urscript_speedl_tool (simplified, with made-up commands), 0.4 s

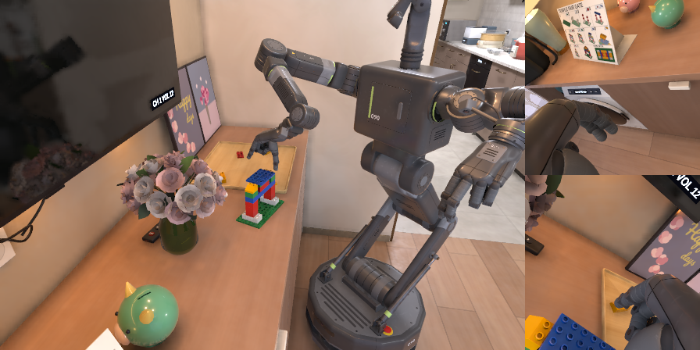R -2 486 1008, -15 98 9, -86 -18 47, 62, tips 16 -5 125, 15 100 125, 6 44 75, -10 40 67, -22 39 59. L 392 365 546, 0 100 0, 84 0 54, 77, tips 15 0 124, 24 -93 126, 6 -93 125, -10 -40 66, -21 -39 60. Base. Camera 692, 0 47 88, 100 0 0

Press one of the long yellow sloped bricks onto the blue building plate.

right: speedl(in_tool([-0.019, 0.013, -0.017, 0.00, 0.00, 0.02]), a=5)
right: rq_move(88)
right: set_thumb([-0.001, 0.016, 0.003])
right: set_index([-0.001, -0.013, 0.001])
right: set_middle([0.000, 0.000, 0.000])
right: set_ring([0.000, 0.000, 0.000])
right: set_little([0.000, 0.000, 0.000])
left: speedl(in_tool([0.000, 0.000, 0.000, 0.00, 0.00, 0.00]), a=5)
left: rq_move(50)
left: set_thumb([0.000, 0.000, 0.000])
left: set_index([0.000, 0.000, 0.000])
left: set_middle([0.000, 0.000, 0.000])
left: set_ring([0.000, 0.000, 0.000])
left: set_little([0.000, 0.000, 0.000])
set_base([0.000, 0.000, 0.000])
